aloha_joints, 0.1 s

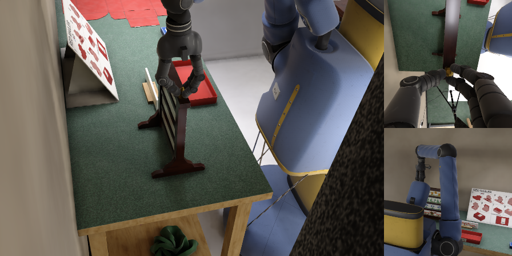R joints 163 -8 -132 84 -27 82 20, 599 227 335, -9 -1 -100, -100 -4 9, 2, tips 0 -15 176, 15 14 178, -15 6 176. Torso joints 318. Base. Camera 830 1099 1010, -22 -71 -67, -97 24 6
[2.850, -0.145, -2.304, 1.459, -0.466, 1.426, 0.346, 0.02, 0.000, -0.015, 0.176, 0.015, 0.014, 0.178, -0.015, 0.006, 0.176, 0.318, 0.000, 0.000, 0.000]

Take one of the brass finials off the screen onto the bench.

[2.851, -0.146, -2.305, 1.457, -0.465, 1.429, 0.345, 0.00, 0.000, -0.005, 0.172, 0.015, 0.004, 0.174, -0.015, 0.001, 0.174, 0.318, 0.000, 0.000, 0.000]
